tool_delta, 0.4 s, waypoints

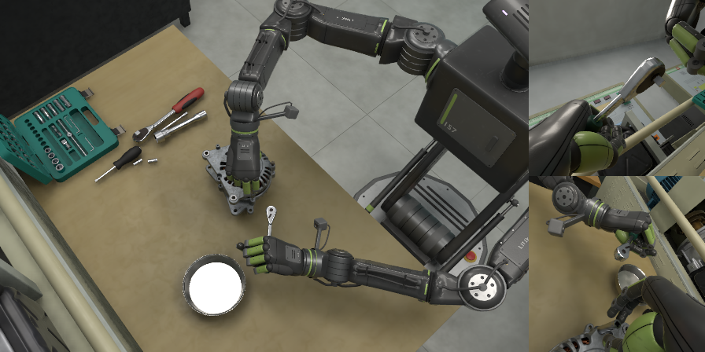R -39 1067 558, -2 100 0, -2 0 -100, 20, tips 15 29 124, 24 64 125, 7 65 125, -10 41 63, -21 38 57. L -65 1055 372, -94 34 -4, 34 94 -7, 0, tips 26 -67 106, 21 -44 62, 5 -40 64, -10 -36 59, -18 -33 50. Camera 1968, -1 88 47, 100 1 0

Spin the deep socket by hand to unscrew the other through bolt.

R502501500499501582501t500499500i500500500m500501500r500500503l500500502 L500500500500500500500t501483485i499505499m500500499r499498498l502497499
